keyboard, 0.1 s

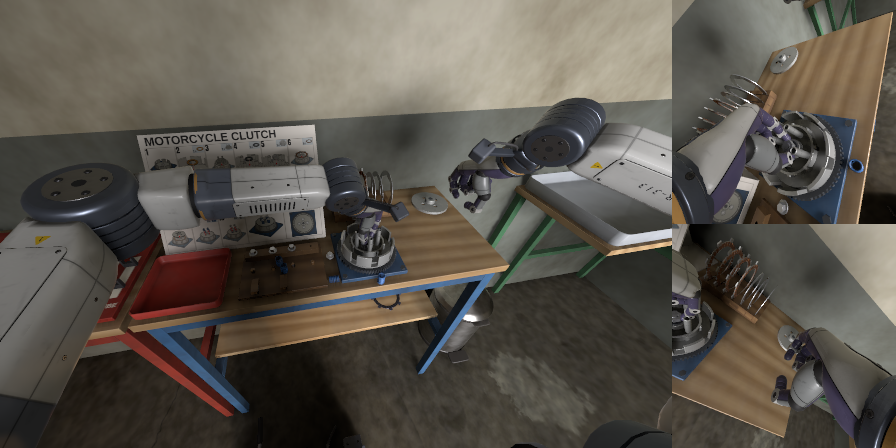R 285 314 434, 0 100 0, -18 0 98, 15, tips 17 26 106, 18 68 108, 6 43 74, -9 40 66, -21 39 59. L 79 404 422, 0 100 0, -55 0 -83, 6, tips 14 -31 124, 18 -60 126, 7 -44 70, -10 -41 61, -22 -41 56. Base. Camera 1307, 0 65 76, 100 0 0

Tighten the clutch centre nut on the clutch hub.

L> x6 thumb -1 -1 0 index 1 1 0
